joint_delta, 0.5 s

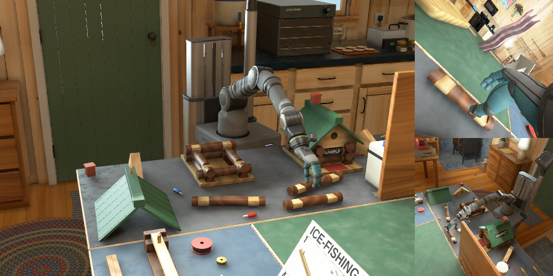R joints 3 51 -14 60 20 22 -10, 719 -114 880, 20 -4 -98, 96 -20 21, 47, tips 12 10 105, 18 69 106, 4 70 105. Torso joints 453. Base. Camera 1806 -1110 1573, -82 46 -35, 49 87 0

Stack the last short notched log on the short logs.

R504523509486503473493501t500500500i500500500m500500500 B500500500
